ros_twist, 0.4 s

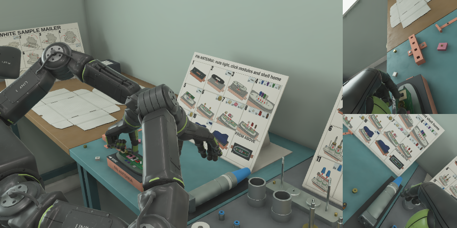R 410 -274 153, 0 1 -100, 98 18 1, 96, tips 15 -12 123, 21 106 124, 4 106 125, -13 107 122, -28 104 102. L 406 40 55, -3 1 -100, 25 -97 -1, 8, tips 18 -30 107, 18 -63 108, 6 -43 74, -10 -40 66, -21 -39 60. Base. Camera -93 -928 641, 53 75 -40, 80 -59 -6

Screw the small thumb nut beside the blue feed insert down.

right_twist: {linear: {x: 0.000, y: 0.000, z: 0.000}, angular: {x: 0.00, y: 0.00, z: 0.00}}
right_gripper: {position: 0.096}
right_thumb: {thumb_x: 0.000, thumb_y: 0.000, thumb_z: 0.000}
right_index: {index_x: 0.000, index_y: 0.000, index_z: 0.000}
right_middle: {middle_x: 0.000, middle_y: 0.000, middle_z: 0.000}
right_ring: {ring_x: 0.000, ring_y: 0.000, ring_z: 0.000}
right_little: {little_x: 0.000, little_y: 0.000, little_z: 0.000}
left_twist: {linear: {x: 0.000, y: 0.000, z: -0.001}, angular: {x: 0.00, y: 0.00, z: 0.00}}
left_gripper: {position: 0.001}
left_thumb: {thumb_x: -0.002, thumb_y: -0.002, thumb_z: 0.002}
left_index: {index_x: 0.003, index_y: 0.019, index_z: 0.001}
left_middle: {middle_x: 0.000, middle_y: 0.000, middle_z: 0.000}
left_ring: {ring_x: 0.000, ring_y: 0.000, ring_z: 0.000}
left_little: {little_x: 0.000, little_y: 0.000, little_z: 0.000}
cmd_vel: {linear: {x: 0.000, y: 0.000}, angular: {z: 0.000}}
